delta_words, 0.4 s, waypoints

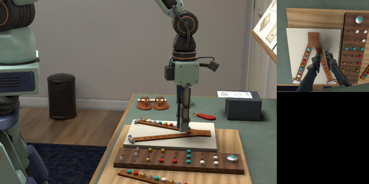R 126 421 1177, 1 100 -1, 17 -1 -99, 20. Base. Camera 498, 0 27 96, 100 0 0

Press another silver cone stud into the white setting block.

R left 114 down 1 near 99 cw 13 B500500500
